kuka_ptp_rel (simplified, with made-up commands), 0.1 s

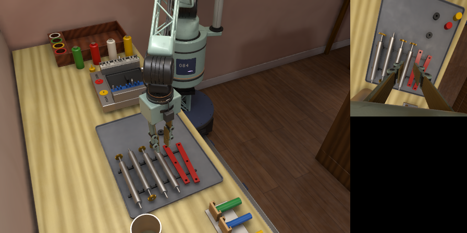R joints 13 49 74 0 59 139, 938 -211 128, -2 0 -100, -47 88 1, 36. Torso joints 34. Base. Camera 1701 -249 980, -73 8 -68, 11 99 0

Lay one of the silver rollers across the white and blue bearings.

PTP_REL {A1 -0.30, A2 1.14, A3 -1.24, A4 -0.08, A5 -0.03, A6 2.77}
